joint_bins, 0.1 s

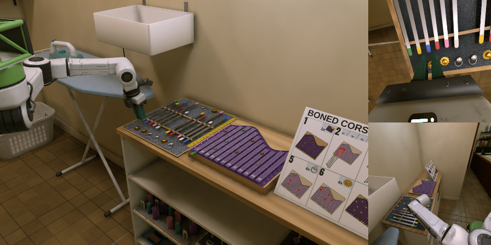R joints -37 89 96 88 -82 -72 148, 881 -100 61, 22 -9 -97, -36 -93 0, 15. Torso joints 327. Base. Camera -269 -798 752, 81 34 -48, 38 -93 -3

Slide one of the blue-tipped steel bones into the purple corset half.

130 127 131 124 128 131 129 40 128 128 128 128
